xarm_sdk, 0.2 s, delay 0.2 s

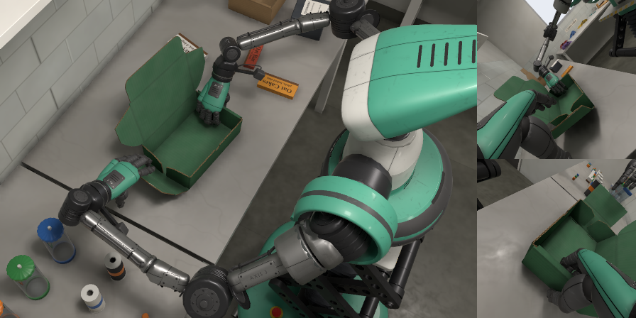R 476 -131 19, -1 -12 -99, 0 99 -12, 14, tips 15 32 124, 21 62 125, 4 62 125, -13 62 122, -27 64 109. L 513 237 155, 5 -36 -93, 19 92 -34, 96, tips 16 12 123, 21 -104 125, 4 -106 125, -13 -107 122, -27 -101 104. Base. Camera 70 706 1321, 19 -48 -85, -89 -46 6
right.set_servo_cartesian([476.2, -131.1, 19.0, -173.0, -0.7, 179.6])
right.set_gripper_position(127)
right.move_thumb(14.9, 32.3, 124.0)
right.move_index(21.0, 61.7, 124.8)
right.move_middle(3.8, 61.6, 125.1)
right.move_ring(-12.5, 62.1, 121.6)
right.move_little(-27.1, 64.3, 109.4)
left.set_servo_cartesian([512.5, 237.4, 154.7, -159.8, 6.7, 170.8])
left.set_gripper_position(850)
left.move_thumb(15.5, 11.8, 123.1)
left.move_index(21.0, -103.5, 125.0)
left.move_middle(4.3, -106.1, 125.4)
left.move_ring(-12.6, -106.8, 121.8)
left.move_little(-27.5, -101.0, 104.1)
base.move(0.0, 0.0, 0.0)

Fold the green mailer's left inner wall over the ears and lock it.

right.set_servo_cartesian([477.4, -132.1, 23.6, -174.5, -0.8, 178.7])
right.set_gripper_position(210)
right.move_thumb(14.9, 27.8, 124.0)
right.move_index(21.0, 65.7, 124.8)
right.move_middle(3.8, 66.1, 125.1)
right.move_ring(-12.5, 66.6, 121.6)
right.move_little(-27.1, 68.8, 109.4)
left.set_servo_cartesian([514.8, 233.4, 155.2, -159.1, 6.2, 173.7])
left.set_gripper_position(644)
left.move_thumb(15.1, -6.0, 124.4)
left.move_index(20.9, -91.7, 125.3)
left.move_middle(4.3, -92.0, 125.3)
left.move_ring(-12.6, -93.5, 121.9)
left.move_little(-27.4, -86.2, 109.2)
